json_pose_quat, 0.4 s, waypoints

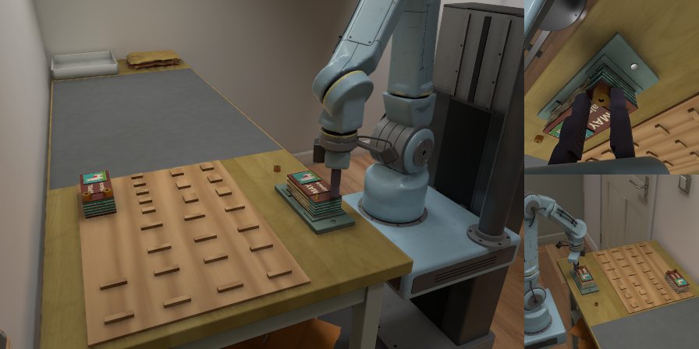R 313 128 846, 0 0 -100, 53 85 0, 23. Camera 714 749 1247, -34 -83 -45, -92 38 -1
{"arm": {"position": [0.313, 0.128, 0.846], "rotation": [0.000, 0.276, 0.961, 0.002], "gripper": 0.023}}

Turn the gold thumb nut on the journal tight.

{"arm": {"position": [0.305, 0.128, 0.846], "rotation": [0.004, -0.128, 0.992, 0.003]}}
